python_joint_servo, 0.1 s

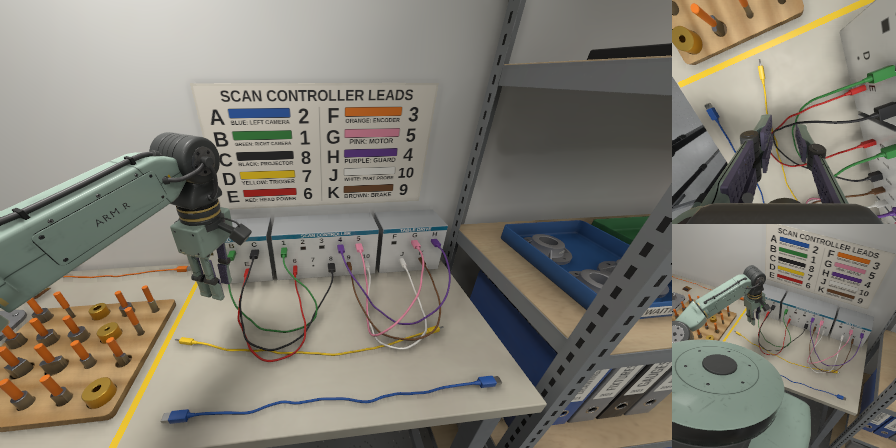R joints -77 112 73 101 -113 -101 -97, 659 174 137, 2 3 -100, 93 -38 0, 30. Torso joints 597. Base. Camera 246 -10 490, 86 -10 -49, -11 -99 0
arm.servo_j([-1.337, 1.956, 1.278, 1.754, -1.976, -1.767, -1.697])
arm.gripper.move(0.030)
torso.move(0.597)
base.move(0.000, 0.000, 0.000)

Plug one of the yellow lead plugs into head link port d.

arm.servo_j([-1.428, 1.920, 1.309, 1.741, -1.934, -1.757, -1.686])
